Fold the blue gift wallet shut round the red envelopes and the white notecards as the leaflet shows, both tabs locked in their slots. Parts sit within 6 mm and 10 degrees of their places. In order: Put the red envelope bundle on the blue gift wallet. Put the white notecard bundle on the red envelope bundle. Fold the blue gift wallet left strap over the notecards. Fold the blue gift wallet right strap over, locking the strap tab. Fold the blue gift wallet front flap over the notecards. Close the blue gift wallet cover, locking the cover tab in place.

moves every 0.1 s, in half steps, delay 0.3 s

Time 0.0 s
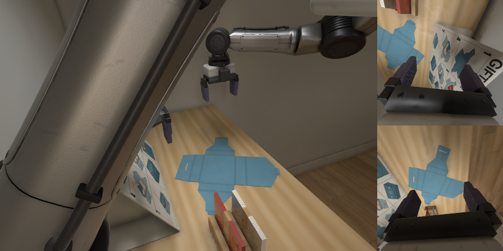C529 R521577432500600500595500531094e599529409 L471567350500600500405500469094e468539271

hold
R500494500 L500494500
R500482500e500482500 L500482500e500482500
R500464502e500464500 L500464500e500464500
R500450502e500452500 L500450500e500452500
R500446500e500452502 L500446500e498454502
R500448500e500454502 L500448500e496454503
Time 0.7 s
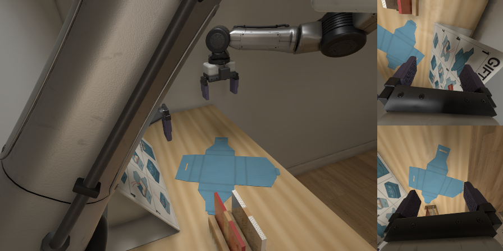C529 R521574431500600500595500531094e599529409 L471565350500600500405500469094e467538271

R500456500e500456500 L498456500e498456500
R500458500e500456500 L500458500e500456500
R500466498e500458498 L500466500e504458497
R500478500e499468496 L500480500e504468497
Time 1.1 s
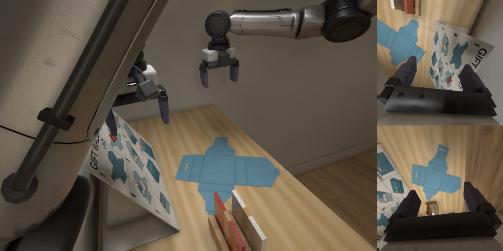C529 R521563432500600500595500531094e600519409 L471554350500600500405500469094e467529271

L500494500
hold
hold
hold
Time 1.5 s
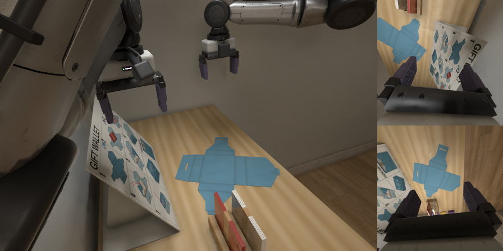C529 R521557432500600500595500531094e599511409 L470548350500600500405500469094e468520271

hold
L504504499
L513518495
L529540490498498502500e509500486
L547564480496498503500e514498479
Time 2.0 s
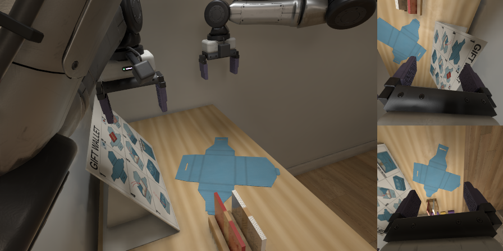C529 R521558431500600500595500531094e599510409 L471548350500600500405500469094e468520271

L565580470497498505500e519496472
R500500500 L585590458e525496464
L599592446498502502500e529496461
L607584437500504500500e530492459
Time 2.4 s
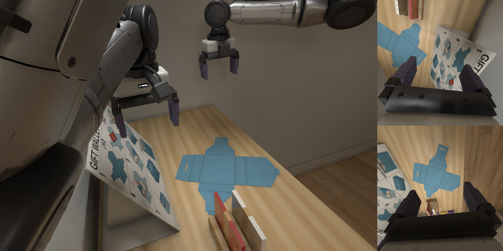C529 R521558432500600500595500531094e599511409 L477558348498600498405498468094e469520268

L607570435502506498500e526490460
L599554436503506495500e523488463
L581538446503506495500e518490470
L557522461503504495500e512492479
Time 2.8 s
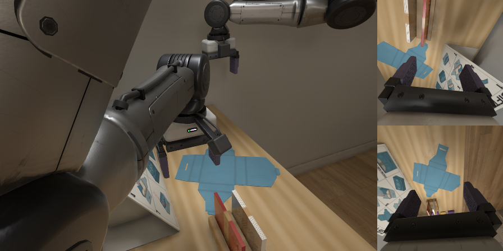C529 R521558432500600500595500531094e599510409 L498576337497600498405496469094e475519261

L528510480e504496489
hold
L500500500
hold
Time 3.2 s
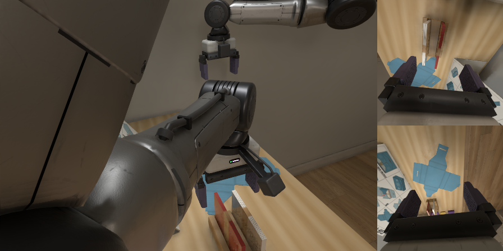C529 R521558431500600500595500531094e599510409 L513583327499600500404499472094e479518255

hold
L500542502500500498460
L500578502500500498460
L500566502500500500460
L500526500
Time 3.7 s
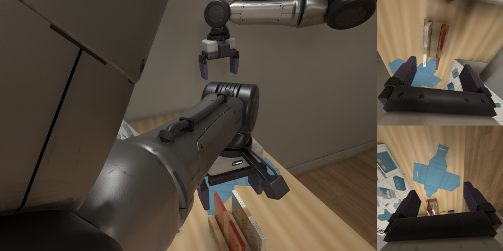C529 R521558432500600500595500531094e599511409 L513583326500600500404500472094e479517254

L498502498502502500460
L500498500500500500460
L500498500500500500460
hold
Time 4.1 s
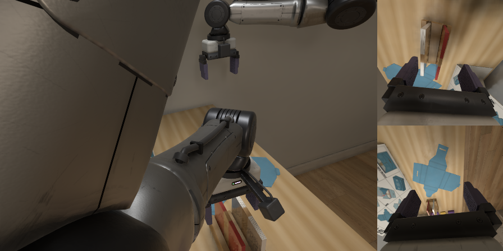C529 R521558432500600500595500531094e599511409 L513595327500600500404500472083e482520256

hold
hold
hold
hold
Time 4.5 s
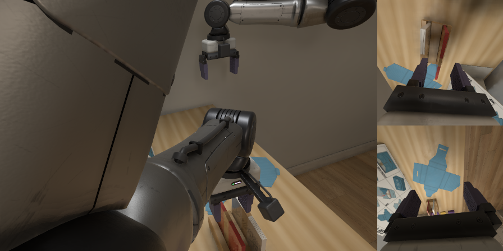C529 R521558432500600500595500531094e599511409 L513594327500600500404500473047e482520256

L499508504
L497518507
L496530511
L496538509
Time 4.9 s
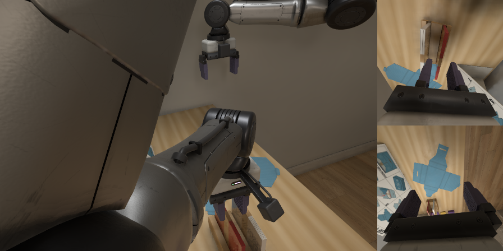C529 R521558432500600500595500531094e599511409 L513594327500600500404500473034e482520256

L500538508
L501534504
L500524500
L498516500
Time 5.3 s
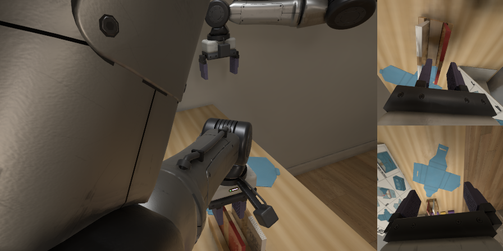C529 R521558432500600500595500531094e599511409 L512601329500600500404500473034e483522258

hold
hold
hold
L500500498500502500496
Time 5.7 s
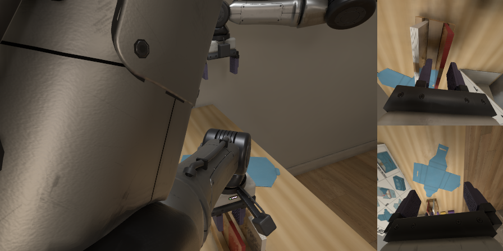C529 R521558432500600500595500531094e599511409 L512606329500600500404500473034e485524260

hold
hold
hold
L500500500500500500496
hold
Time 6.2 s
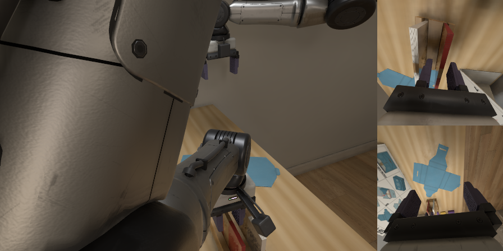C529 R521558432500600500595500531094e599511409 L512606329500600500404500474030e485524260

L500500502500500500496
hold
L500500500500500500496
hold
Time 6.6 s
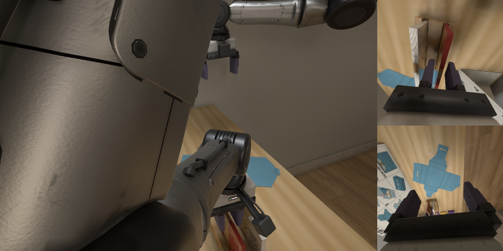C529 R521558432500600500595500531094e599511409 L512606329500600500404500474023e485524260

L500500500500500500496
hold
L500500500500500500496
hold
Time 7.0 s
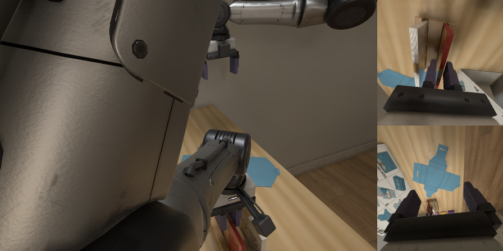C529 R521558432500600500595500531094e599511409 L512606329500600500404500474015e485524260

L500500500500500500497
hold
hold
hold
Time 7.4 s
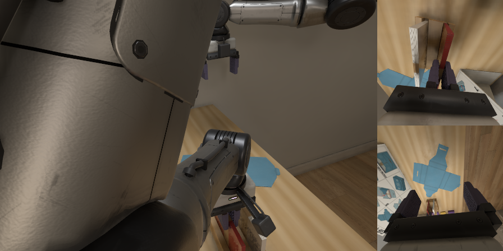C529 R521558432500600500595500531094e599511409 L512606329500600500404500474008e485524260

L500500500500500500497
hold
hold
L500486500
L499472504
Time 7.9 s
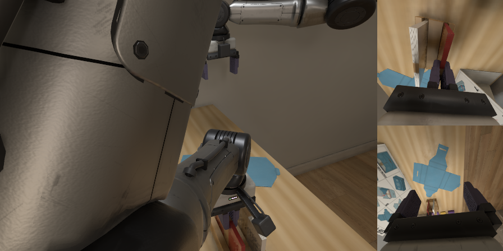C529 R521558432500600500595500531094e599511409 L512606329500600500404500474007e485524260

L493460526
L486458552
L477464587500502500500
L475476603500510498500
L482488598501532494500
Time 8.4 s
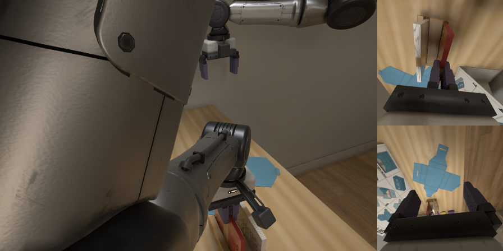C529 R521558431500600500595500531094e599511409 L512601330500600500404500474007e483524260

L494494579500556490500
L504500558497576486500
L510500549499586484500
L511500545497590484500
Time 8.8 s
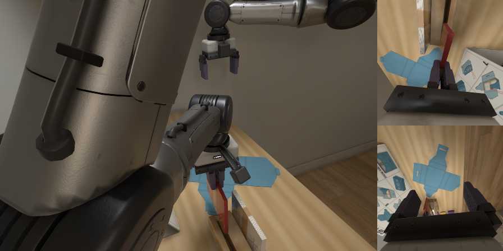C529 R521558432500600500595500531094e599511409 L508595349502600500401502483007e480529274

L511500543493592485500
L511500543491594488500
L511500543489594488500
L509502541488592490500
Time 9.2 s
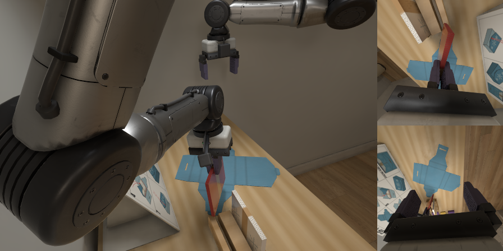C529 R521558431500600500595500531094e599511409 L509596360511599494409512539007e470529291

L507500543486592493500
L507500542485594495500
L507500543483594497500
L505500544484592499500
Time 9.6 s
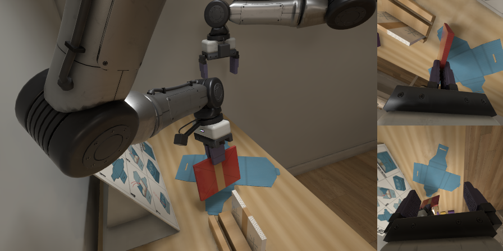C529 R521558431500600500595500531094e599511409 L511596369510597479453523585007e467529310

L504500546484592503500
L502500547485592507500
L504500548488594509500
L502498549488592511500
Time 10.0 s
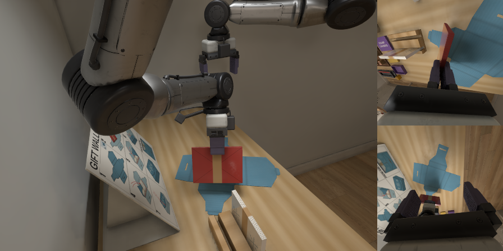C529 R521558432500600500595500531094e599511409 L512596377494594466515534593007e470527330

L502500549488592511500
L504506548491592514500
L503516544495592513500
L503530536497588515500
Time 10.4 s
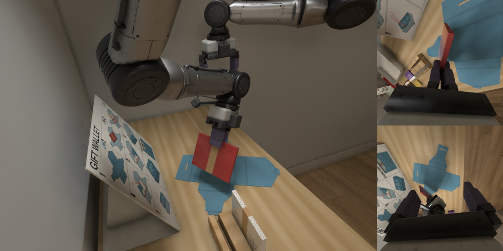C529 R521558432500600500595500531094e599511409 L513596387467590470565545561007e475524346

L502542530499580515500
L505544522500556510500
L502538518501532504500
L500524510500514502500
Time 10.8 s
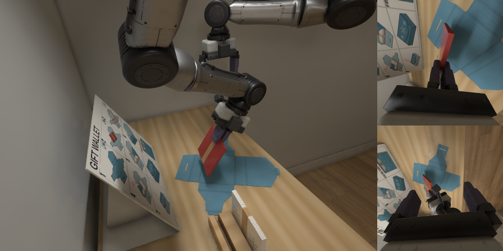C529 R521558432500600500595500531094e599511409 L513599396446584495583554508007e481520356

L501508504500504500500
L502500500
hold
hold
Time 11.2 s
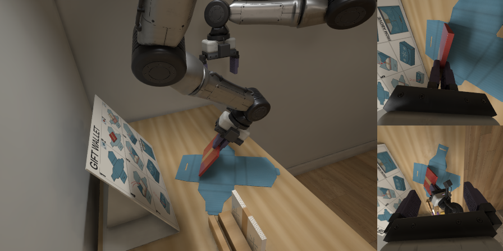C529 R521558432500600500595500531094e599511409 L513607400442581511580559485007e485521359

L500504500
L502510500
L506518499
L513526495
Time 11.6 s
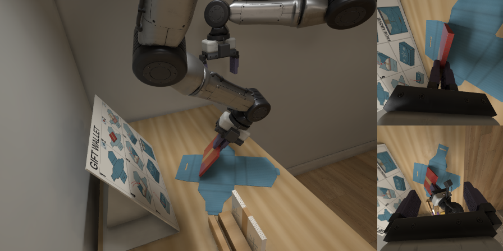C529 R521558432500600500595500531094e599511409 L514607400443581511580558485007e485521359

L523532493
L535536493
L541544491
L541552491499500496497
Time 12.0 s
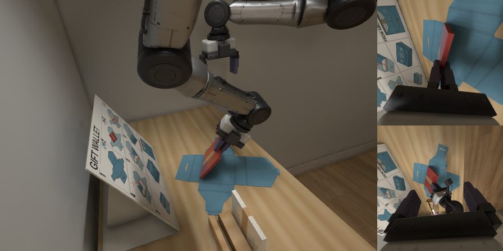C529 R521558432500600500595500531094e599511409 L515611400443581511580559485007e488523358

L535556493498500492497
L527554494498500490497
L516542497
L507530496498502492511
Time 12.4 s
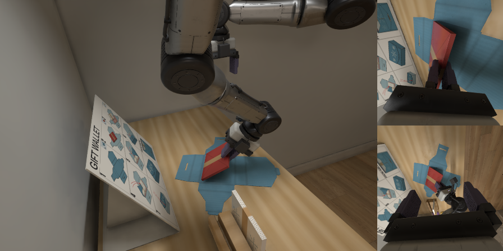C529 R521558432500600500595500531094e599510409 L521617398439579511577562486013e500527358

hold
L500504500501500494500
hold
L502500500
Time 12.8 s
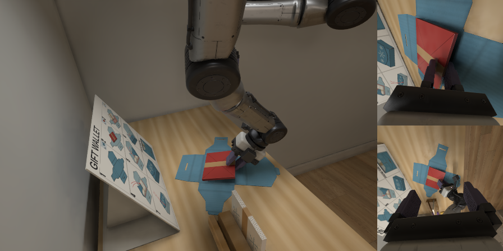C529 R521558432500600500595500531094e599511409 L525625398440580511578561485027e509530356

L506498499
L512492498500500500506
L517468494
L519442492500496500500
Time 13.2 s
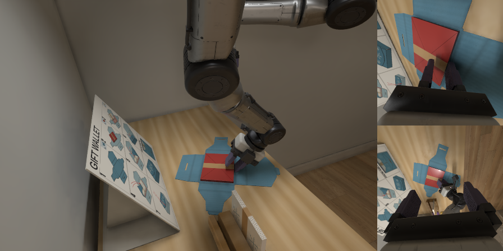C529 R521558432500600500595500531094e599511409 L525626398442581511580559485028e508530356

L513424485499480496500
L507418476500460492500
L502422469502436489500
L499430467501416487500
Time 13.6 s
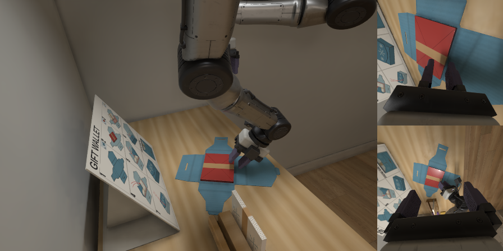C529 R521558432500600500595500531094e599511409 L528620396443581511580558486031e504528357

L501440467501408485500
L500446463503406485500
L498460453507406486500
L498478441510406490500
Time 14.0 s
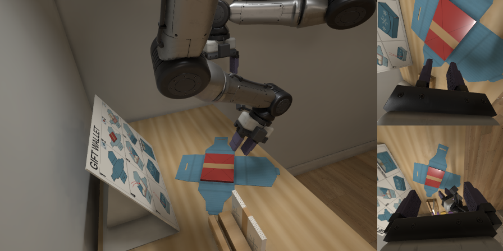C529 R521558432500600500595500531094e599511409 L529604391449585490583552520034e493527354

L498494433512406491500
L499500429513406493500
L497502429513406495500
L498502431514408497500
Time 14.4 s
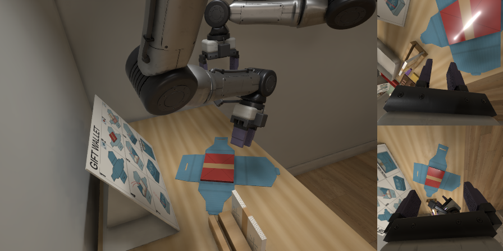C529 R521558432500600500595500531094e599511409 L529595382473591468558542570034e485530343

L496502433516408501500
L494502434517408503500
L492504434515408505500
L492502434512408508500
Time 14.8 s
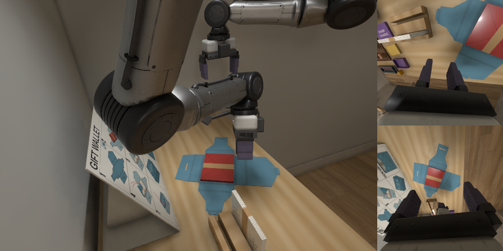C529 R521558432500600500595500531094e599511409 L529595368499595468502532595034e479534321

L493502436510408510500
L490502435511408512500
L490502435509408514500
L490500433507408515500
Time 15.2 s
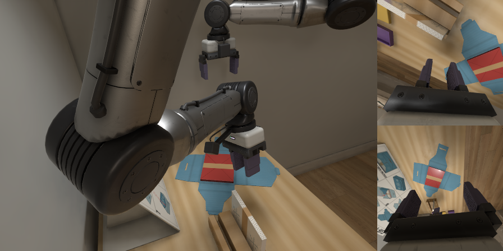C529 R521558432500600500595500531094e599511409 L528596355512598483442521579034e478534296

L490500435503408516500
L489502437501412516500
L491502449501430512500
L492502463502452510500
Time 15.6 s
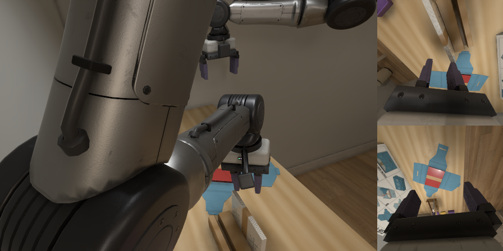C529 R521558432500600500595500531094e599511409 L526596341509599496404510528034e484530273

L494500483501474506500
hold
L500500500
hold
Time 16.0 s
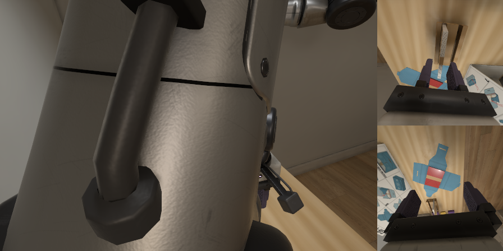C529 R521558431500600500595500531094e599511409 L524596330501600500402501478034e494526258

hold
L501508504
L499518506
L498528511
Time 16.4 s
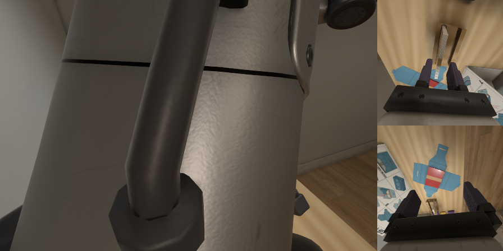C529 R521558432500600500595500531094e599511409 L523596330500600500404500474034e496526256

L498536509500498500500
L497536507
L499532504
L498524502
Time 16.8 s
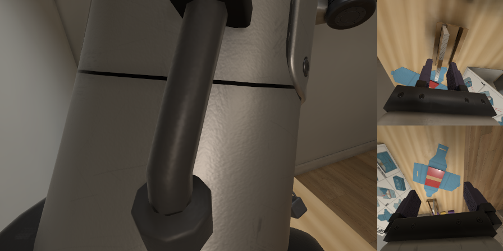C529 R521558432500600500595500531094e599511409 L523599331500600500403500474034e496527258

L500516500
L502508498
hold
L500500500
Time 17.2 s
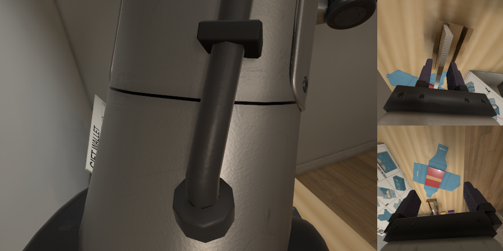C529 R521558432500600500595500531094e599511409 L523606332500600500404500473034e498529260

L500500500500500500496
hold
L500500500
hold
L500500500500500500496
